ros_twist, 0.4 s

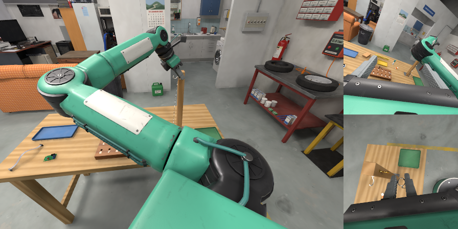R 382 -686 466, -33 -45 -83, -80 60 -1, 19. L 487 42 562, 41 -91 -7, -85 -41 32, 110. Camera 98 -77 726, 39 -70 -59, -87 -48 0

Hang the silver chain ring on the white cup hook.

right_twist: {linear: {x: 0.150, y: -0.027, z: 0.014}, angular: {x: -0.04, y: 0.02, z: 0.02}}
right_gripper: {position: 0.015}
left_twist: {linear: {x: 0.000, y: 0.001, z: 0.000}, angular: {x: 0.00, y: 0.00, z: 0.00}}
left_gripper: {position: 0.110}
